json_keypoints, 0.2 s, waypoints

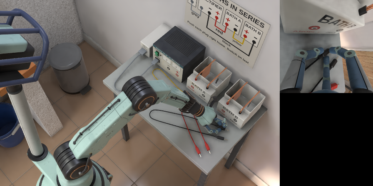R 596 -276 858, 37 -64 -68, -57 -73 37, 19, tips 0 -17 145, 15 9 145, -16 9 145. Base. Camera -132 -551 2391, 33 39 -86, 71 -70 -4
{"arm": {"points": [550.8, -199.3, 939.5, 606.8, -261.4, 851.3, 584.5, -289.8, 865.7], "thumb": [0.0, -16.7, 145.0], "index": [15.0, 8.7, 145.4], "middle": [-15.6, 9.2, 145.1]}, "base": [0.0, 0.0, 0.000]}

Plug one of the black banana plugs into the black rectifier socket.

{"arm": {"points": [549.6, -200.3, 936.4, 600.7, -269.1, 851.8, 589.4, -283.8, 859.2], "thumb": [0.0, -11.7, 143.0], "index": [8.0, 4.7, 141.4], "middle": [-8.6, 5.2, 142.1]}, "base": [-0.1, -0.3, 0.000]}
